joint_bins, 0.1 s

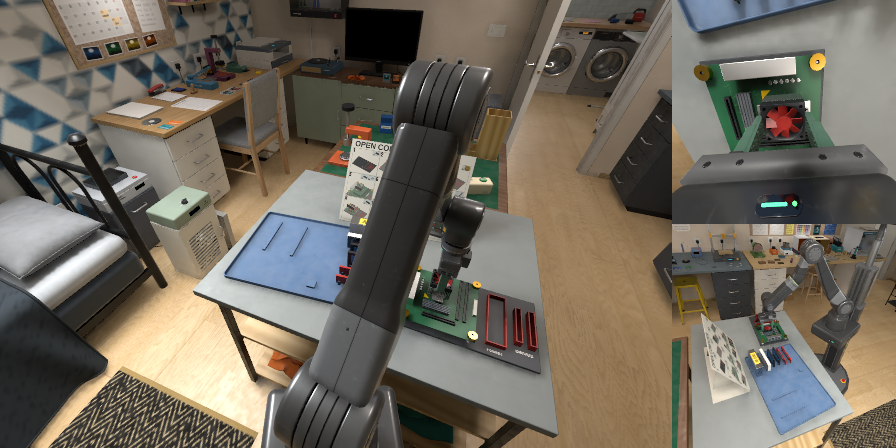R joints 32 47 90 0 43 82, 442 -313 84, 0 0 -100, 91 -41 0, 57. Torso joints 474. Base. Camera -84 -4 744, 76 -2 -65, -3 -100 0

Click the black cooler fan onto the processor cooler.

128 128 128 128 128 128 157 128 128 128 128
